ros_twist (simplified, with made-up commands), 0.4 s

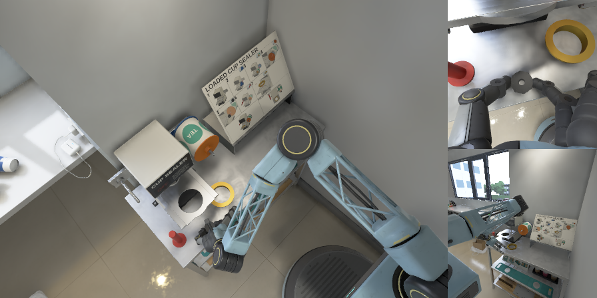R 652 310 23, 60 -12 -79, -22 -97 -2, 37, tips 0 -32 175, 30 123 158, 0 28 177, -30 124 158. Base. Camera 361 377 1281, 38 -25 -89, -65 -75 -7

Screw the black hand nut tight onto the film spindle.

twist: {linear: {x: 0.000, y: -0.001, z: 0.001}, angular: {x: 0.00, y: 0.00, z: 0.00}}
gripper: {position: 0.019}
thumb: {thumb_x: 0.000, thumb_y: 0.038, thumb_z: -0.019}
index: {index_x: 0.000, index_y: -0.022, index_z: 0.016}
middle: {middle_x: 0.000, middle_y: -0.056, middle_z: -0.035}
ring: {ring_x: 0.000, ring_y: -0.023, ring_z: 0.017}
cmd_vel: {linear: {x: 0.000, y: 0.000}, angular: {z: 0.000}}
